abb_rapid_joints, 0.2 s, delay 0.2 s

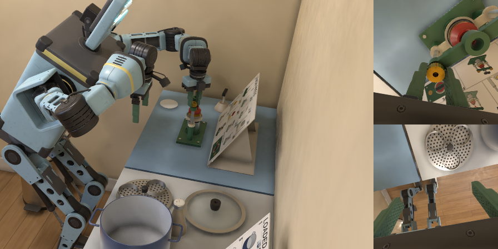R joints 150 52 -85 118 -59 106 -108, 385 -226 329, 0 0 -100, 0 -100 0, 110. L joints 126 29 -83 94 96 -99 -164, 524 122 199, -1 0 -100, 76 65 -1, 27. Torso joints 370. Base. Camera 713 -1543 1132, -11 84 -53, 98 18 9
T_ROB_R: MoveAbsJ [149.8,51.7,-84.7,117.9,-59.0,105.7,-108.5], vmax, fine, tool0;
T_ROB_R: g_MoveTo 110.0;
T_ROB_L: MoveAbsJ [125.5,28.9,-83.3,93.8,96.4,-99.1,-163.8], vmax, fine, tool0;
T_ROB_L: g_MoveTo 27.1;
Set_torso [370.4];
Set_base [0.0,0.0,0.0];

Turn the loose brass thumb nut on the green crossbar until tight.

T_ROB_R: MoveAbsJ [150.1,51.6,-84.5,117.7,-58.8,106.0,-108.4], vmax, fine, tool0;
T_ROB_L: MoveAbsJ [127.1,29.1,-85.0,93.8,97.6,-97.9,-152.3], vmax, fine, tool0;
T_ROB_L: g_MoveTo 40.1;
Set_torso [368.2];
